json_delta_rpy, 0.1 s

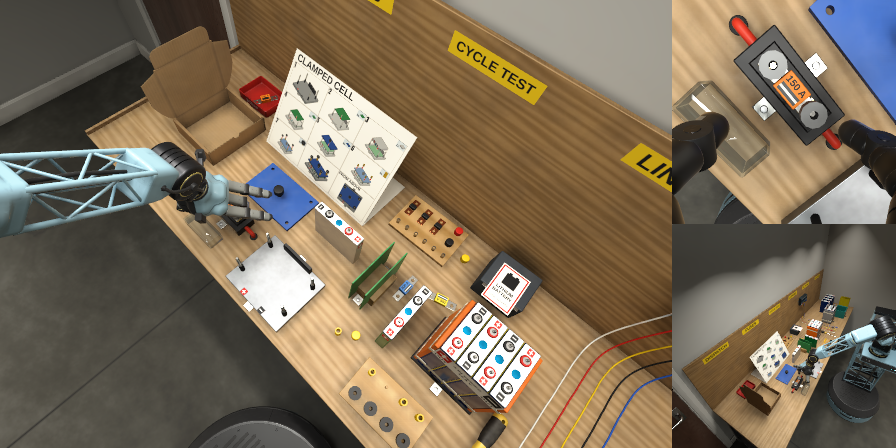R 581 -498 880, 16 -21 -96, -68 -73 4, 87, tips 0 -56 176, 30 123 158, 0 55 178, -30 125 157. Base. Camera 71 -358 1712, 29 -35 -89, -71 -70 4

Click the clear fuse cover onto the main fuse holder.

{"arm": {"position": {"x": 2.3, "y": 5.1, "z": 0.1}, "rotation": {"roll": -1.3, "pitch": -2.7, "yaw": -3.3}, "grip": 0.72, "thumb": {"thumb_x": 0.0, "thumb_y": -3.6, "thumb_z": 0.0}, "middle": {"middle_x": 0.0, "middle_y": 3.5, "middle_z": 0.0}}}
